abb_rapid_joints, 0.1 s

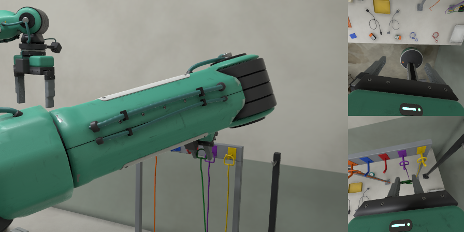R joints 105 25 -112 77 -106 50 -126, 825 -122 1278, 64 9 -77, 16 -99 1, 33. L joints 121 47 -100 102 -67 98 -125, 547 243 1421, 0 0 -100, 0 -100 0, 110. Torso joints 866. Camera -128 -662 1574, 82 55 -17, 56 -83 3
T_ROB_R: MoveAbsJ [104.5,24.7,-111.8,77.4,-106.4,50.3,-125.7], vmax, fine, tool0;
T_ROB_R: g_MoveTo 32.8;
T_ROB_L: MoveAbsJ [121.3,47.3,-100.1,102.4,-66.8,98.2,-125.0], vmax, fine, tool0;
T_ROB_L: g_MoveTo 110.0;
Set_torso [865.6];

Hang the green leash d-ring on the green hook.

T_ROB_R: MoveAbsJ [104.3,19.5,-111.2,76.9,-107.9,52.4,-120.8], vmax, fine, tool0;
T_ROB_R: g_MoveTo 26.9;
